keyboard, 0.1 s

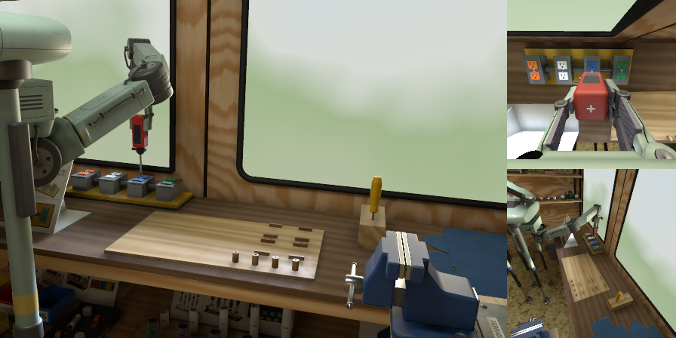R -370 266 1615, 0 100 1, 97 1 -24, 41. Base. Camera 529, 1 24 97, 100 -4 0

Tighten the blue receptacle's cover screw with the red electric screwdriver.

> x11
